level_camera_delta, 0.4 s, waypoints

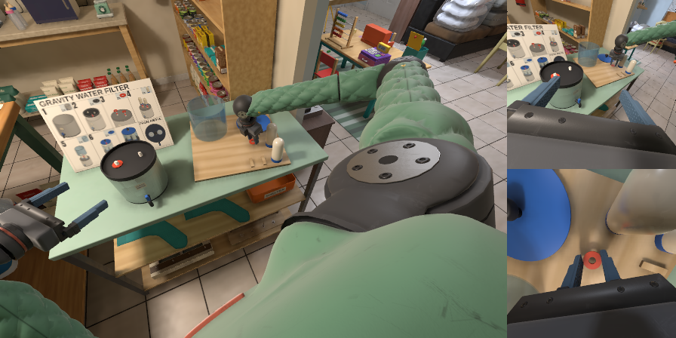R 0 693 739, 17 97 17, 71 0 -71, 33. L -406 438 269, 34 29 89, 92 7 -38, 110. Base. Camera 732, 0 78 63, 100 0 0

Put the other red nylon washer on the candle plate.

R380430433498465502497 L500500500 B500500500
